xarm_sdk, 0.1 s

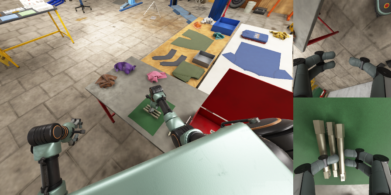R 505 -230 877, 0 0 -100, 54 -84 0, 10, tips 0 -16 129, 12 12 131, -12 12 130. L 440 266 1043, 37 0 -93, -87 34 -35, 27, tips 0 23 130, 12 -22 131, -12 -22 131. Base. Head -20 54. Camera 122 -25 1648, 54 -20 -81, -34 -94 0
right.set_servo_cartesian([504.5, -229.7, 877.4, -180.0, 0.1, 32.7])
right.set_gripper_position(71)
right.move_thumb(0.0, -15.5, 129.4)
right.move_index(11.5, 12.1, 130.5)
right.move_middle(-11.5, 12.1, 130.5)
left.set_servo_cartesian([440.4, 266.5, 1042.6, -159.2, 7.2, -108.8])
left.set_gripper_position(185)
left.move_thumb(0.0, 22.8, 129.5)
left.move_index(11.5, -21.7, 130.9)
left.move_middle(-11.5, -21.7, 130.9)
base.move(0.0, 0.0, 0.0)
head.move(-20.2, 54.4)

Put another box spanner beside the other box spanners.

right.set_servo_cartesian([504.6, -230.2, 877.4, -180.0, 0.1, 32.8])
right.set_gripper_position(51)
right.move_thumb(0.0, -14.5, 129.4)
right.move_index(11.5, 11.1, 130.5)
right.move_middle(-11.5, 11.1, 130.5)
left.set_servo_cartesian([440.5, 266.5, 1042.5, -159.2, 7.2, -108.8])
left.set_gripper_position(186)
left.move_thumb(0.0, 23.0, 129.5)
left.move_index(11.5, -21.8, 130.8)
left.move_middle(-11.5, -21.8, 130.8)
base.move(-0.2, -0.1, 0.0)
head.move(-20.3, 54.4)
